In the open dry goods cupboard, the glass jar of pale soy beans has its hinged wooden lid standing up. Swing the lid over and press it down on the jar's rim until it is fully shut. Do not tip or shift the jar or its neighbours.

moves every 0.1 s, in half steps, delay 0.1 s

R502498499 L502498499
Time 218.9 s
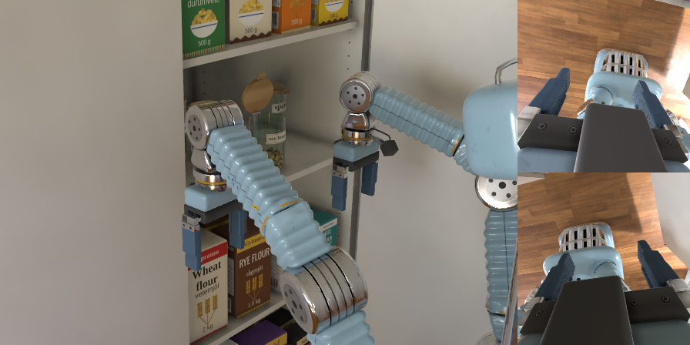C522 R552656611500600500567500575094e616632579 L484649535500600500567500575094e525631480

R502492499 L501492498
R502478499e498482501 L501480498e499482502
R499462498e498464501 L499462498e499464502
R499446498e498452501 L500446500e499452504
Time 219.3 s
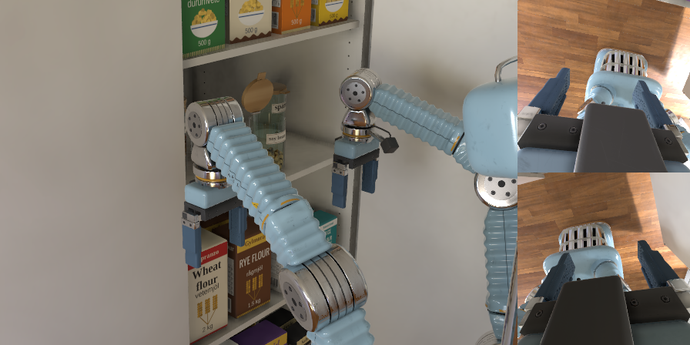C522 R552654611500600500567500575094e616631579 L484647535500600500567500575094e525631480

R501442498e494452502 L502440499e502452508
R502442499e494452502 L502442499e502452508
R502446499e496452501 L502446499e503452503
R502450499e498452501 L501450498e498452501
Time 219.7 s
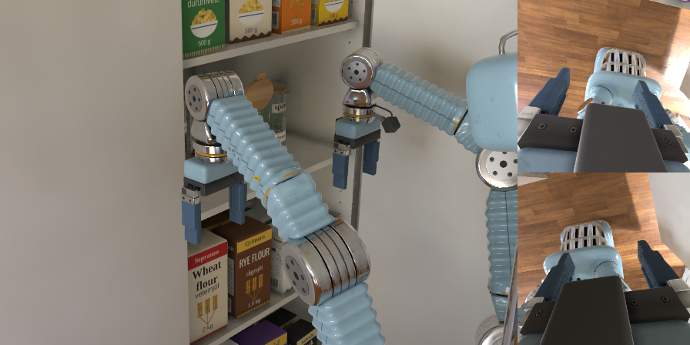C522 R552643611500600500567500575094e615621579 L484636535500600500567500575094e525621481

R501460498e504452499 L501460498e496454493
R501476498e506466498 L501476498e497468490
hold
hold
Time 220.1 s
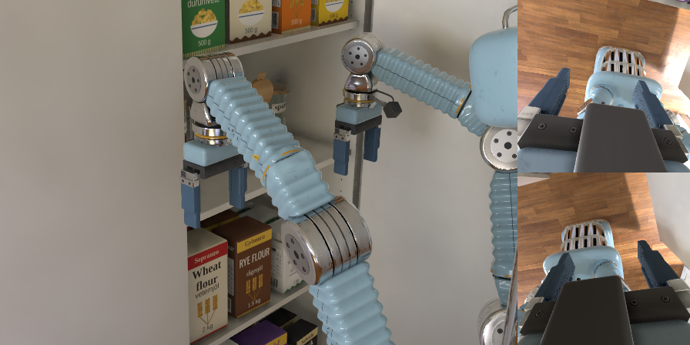C522 R552637611500600500567500575094e616613579 L484630535500600500567500574094e525612480

hold
hold
hold
R494490510505500505460
R486484524511498511460
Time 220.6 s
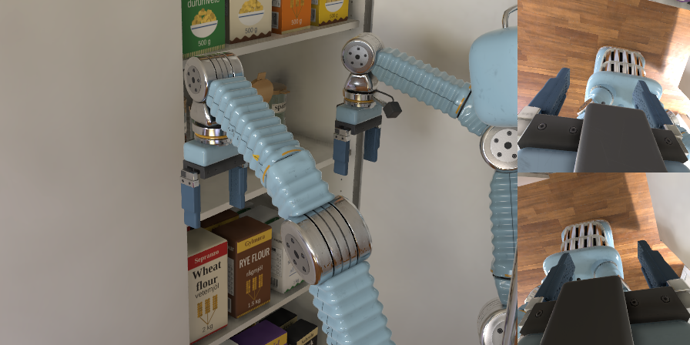C522 R552637611500600500567500575094e616612579 L484630535500600500567500575094e525612480

R477478539518496520460
R472474549521496525460
R467468556524496529460
R466466559526496528460
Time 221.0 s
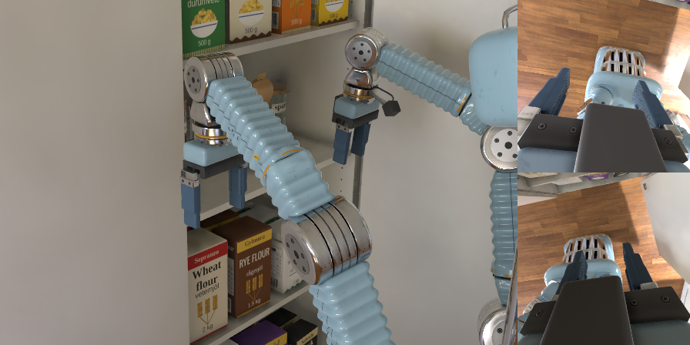C522 R548634618489599510565500576047e617613579 L484630535500600500567500575094e525612480

R466464559527496530468
R466462561527496530500
R468462560527496530500
R468462558527496530500
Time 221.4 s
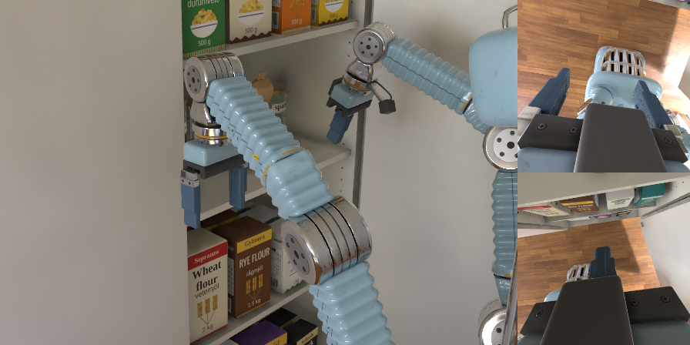C522 R541627629470592525563500578000e618613579 L484630535500600500567500575094e525612480

R467462556525494533500
R465460557525496533500
R468458558527496530500
R469458556527496530500
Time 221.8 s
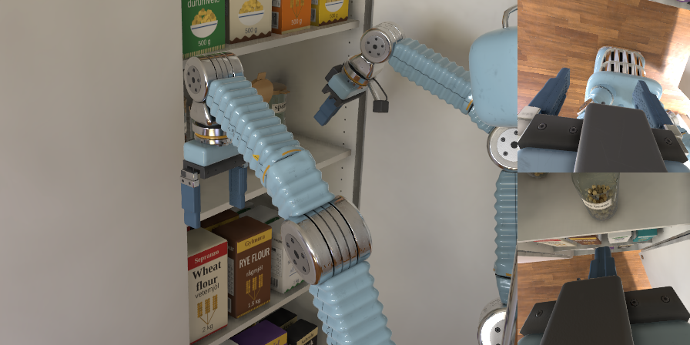C522 R534621641452579538561499579000e621613579 L484630535500600500567500575094e525612480

R471458555527496532500
R471456555525498533500
R471454555525498533500
R471456553525498533500
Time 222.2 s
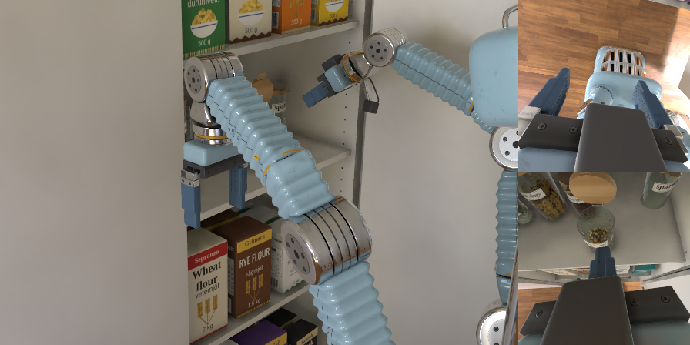C522 R528613652437560549560497580000e622613580 L484630535500600500567500575094e525612480

R473458548525496531500
R476460543522498527500
R482468534518498522500
R488476524513500517500
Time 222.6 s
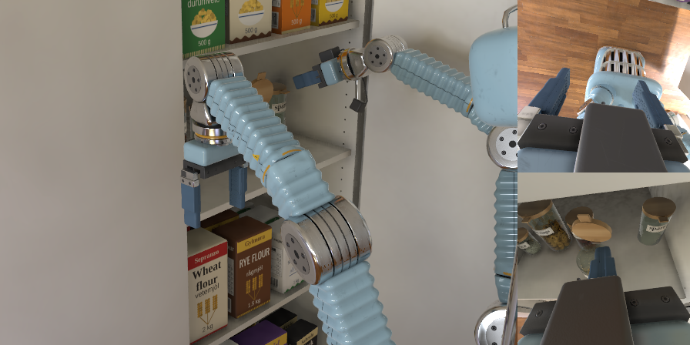C522 R523606662426539555559496581000e622614582 L484630535500600500567500575094e525612480

R495484512
R499492502503500503500
hold
hold
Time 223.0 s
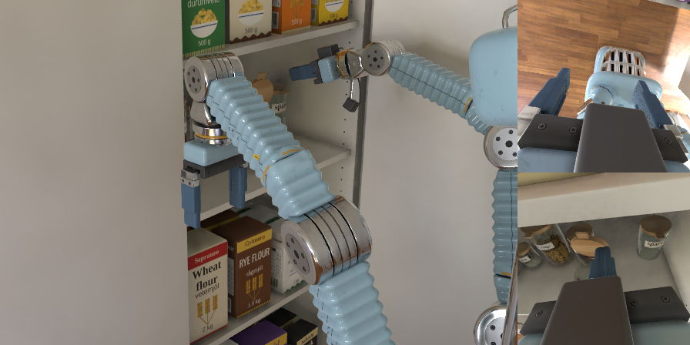C522 R521603666424530557559496581000e621614582 L484630535500600500567500575094e525612480

hold
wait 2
R501494498
R501492498
hold
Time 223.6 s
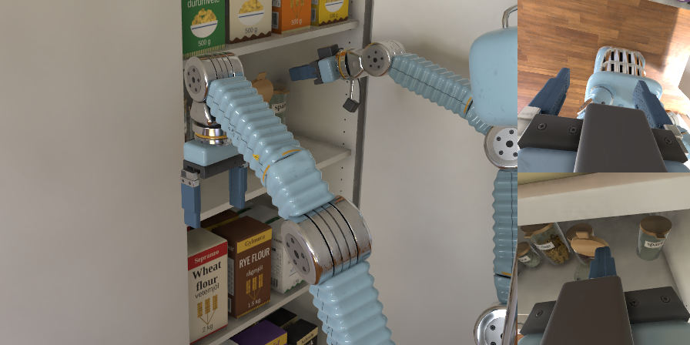C522 R521603665424530557559496581000e622614582 L484630535500600500567500575094e525612480

hold
hold
R477498516503500505500
R454500537507500511500
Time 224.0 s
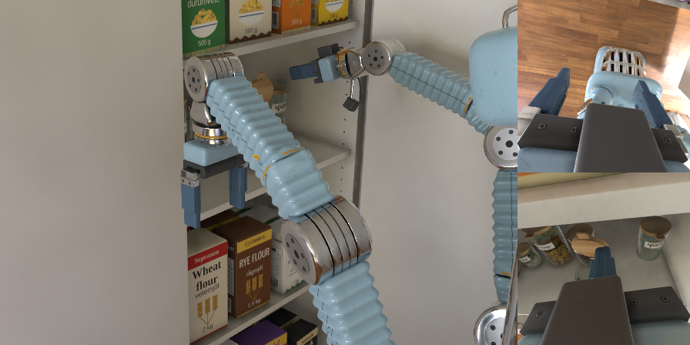C522 R521602665423530557559496581000e621614582 L484630535500600500567500575094e525612480

R435502550509500512500 L500498500
R433498553509500512500
R438498547
R447504541
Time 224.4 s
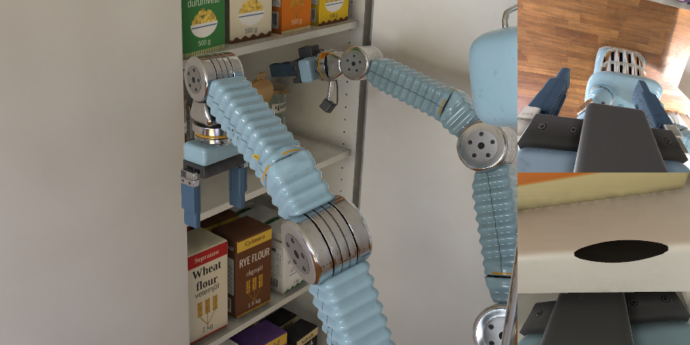C522 R508603675421521558559496581000e611617588 L484630535500600500567500575094e525612480

R458508530500500500500
R470508520
R489506505
R507502488
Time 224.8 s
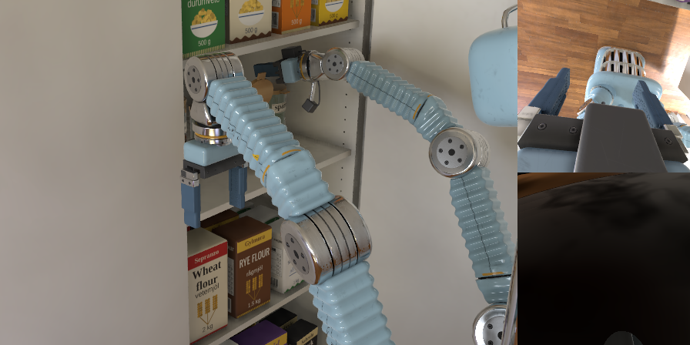C522 R500605681421521558559496581000e600623595 L484630535500600500567500575094e525612480

R522500475
R527502470
R530506465499500498500
R531510461497500497500
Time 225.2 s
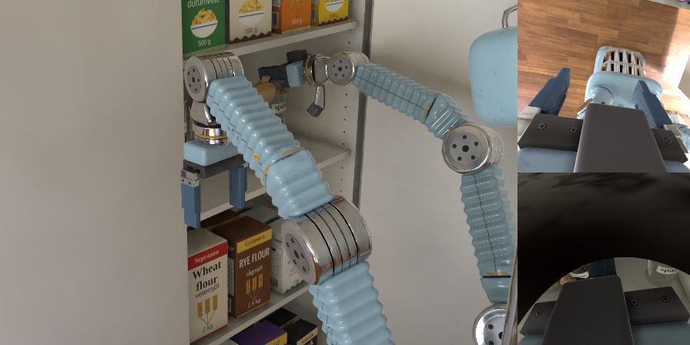C522 R504606677421521558559496581000e605620592 L484630535500600500567500575094e525612480

R533518460497500495500
R533524462494500493500
R529532468494498491500
R523536471494498491500
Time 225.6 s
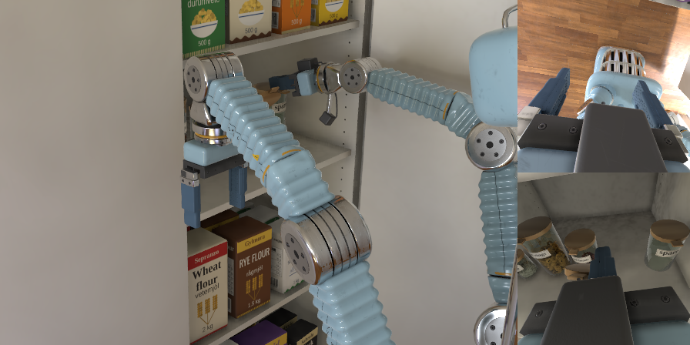C522 R510610670422525558559496581000e614616586 L484630535500600500567500575094e525612480

R517540479494500491500
R512538484494500491500
R508532490494500493500
R504526493496500493500
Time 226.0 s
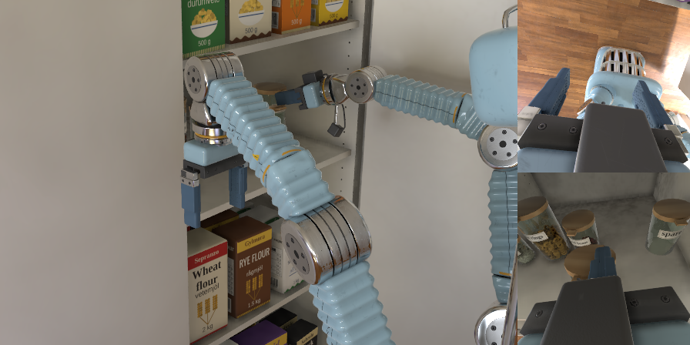C522 R513618666423532556558496581000e619614583 L484630535500600500567500575094e525612480

R505518495497500495500
R503512495497500495500
hold
hold
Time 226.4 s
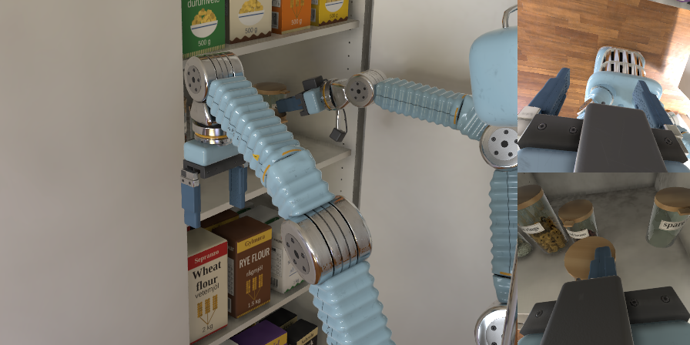C522 R514622665425535556558496581000e620614583 L484630535500600500567500575094e525612480

hold
R501494498503500503500
R507482494506500507500
R533466477509500512500
